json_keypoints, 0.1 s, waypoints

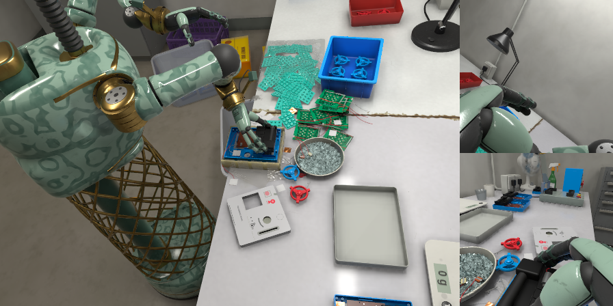R 366 -239 817, 45 -49 -74, -72 -70 3, 77, tips 13 -7 104, 18 83 106, 4 83 105. L 332 -103 1104, 10 -97 -24, -100 -9 -3, 81, tips 13 10 103, 18 -89 104, 3 -89 105. Camera 36 -778 1544, 24 59 -77, 82 -55 -17
{"right": {"points": [311.3, -179.6, 905.7, 400.3, -205.0, 815.3, 330.8, -272.6, 818.0], "thumb": [13.1, -6.6, 104.4], "index": [18.4, 82.9, 105.8], "middle": [3.7, 82.9, 105.2]}, "left": {"points": [320.1, 12.9, 1133.1, 281.5, -107.6, 1102.5, 381.7, -98.4, 1105.9], "thumb": [12.7, 10.3, 103.3], "index": [17.8, -89.0, 104.3], "middle": [3.4, -89.5, 105.3]}}

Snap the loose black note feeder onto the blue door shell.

{"right": {"points": [311.1, -182.1, 899.5, 394.9, -212.8, 809.5, 336.3, -269.9, 811.6], "thumb": [15.6, 40.1, 102.5], "index": [16.9, 52.3, 105.7], "middle": [3.7, 63.2, 103.3]}, "left": {"points": [319.9, 12.2, 1132.9, 281.4, -108.2, 1102.3, 381.5, -99.1, 1105.8]}}
